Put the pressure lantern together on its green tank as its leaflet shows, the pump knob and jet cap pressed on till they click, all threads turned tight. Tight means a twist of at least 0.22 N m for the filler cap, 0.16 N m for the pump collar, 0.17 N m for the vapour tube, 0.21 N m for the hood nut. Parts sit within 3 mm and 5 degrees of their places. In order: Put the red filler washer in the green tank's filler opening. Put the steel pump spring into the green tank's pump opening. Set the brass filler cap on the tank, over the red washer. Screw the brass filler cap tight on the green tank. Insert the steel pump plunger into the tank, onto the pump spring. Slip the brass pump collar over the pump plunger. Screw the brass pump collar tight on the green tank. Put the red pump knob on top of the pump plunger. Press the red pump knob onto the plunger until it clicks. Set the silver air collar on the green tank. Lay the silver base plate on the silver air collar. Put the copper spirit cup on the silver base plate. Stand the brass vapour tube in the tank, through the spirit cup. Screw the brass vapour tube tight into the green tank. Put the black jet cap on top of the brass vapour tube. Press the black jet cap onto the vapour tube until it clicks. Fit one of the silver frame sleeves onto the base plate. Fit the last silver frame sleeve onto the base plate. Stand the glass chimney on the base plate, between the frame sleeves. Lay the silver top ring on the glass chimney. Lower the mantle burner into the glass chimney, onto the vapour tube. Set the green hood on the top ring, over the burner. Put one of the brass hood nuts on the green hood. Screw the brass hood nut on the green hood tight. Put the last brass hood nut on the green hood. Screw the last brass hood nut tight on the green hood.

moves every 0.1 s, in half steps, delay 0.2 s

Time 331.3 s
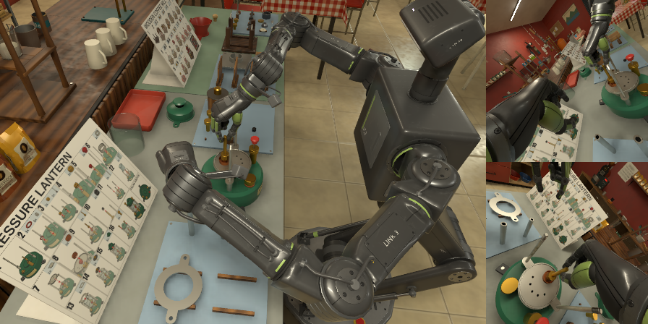C545 R492653428495600498406495466001t514535624i516558626m507545570r490541562l478540556e542608511 L471639381488592537529539413024t515480624i515426625m507456574r490460566l479461560e543628308

Rt490502500i508498500
Rt490505500i509495500
Rt495506500i505494500
Rt502508500i500492499
Rt508510498i496490497
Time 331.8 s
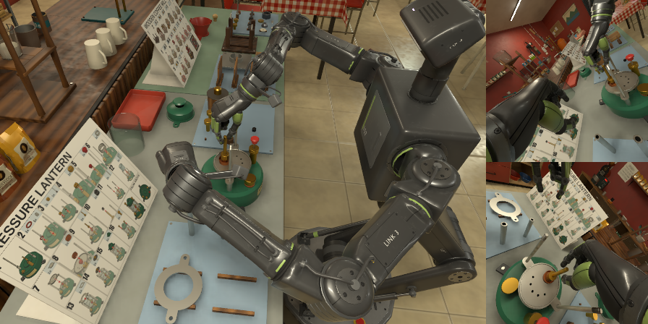C545 R492653428495600498406495466003t506534624i524559626m507545570r490541562l478540556e542608511 L471640381488592537529539413024t515480624i515426625m507456574r490460566l479461560e544628308

Rt509510498i495489497
Rt509506499i496493498
Ri497494497
Rt509507498
Rt509508498i497493497
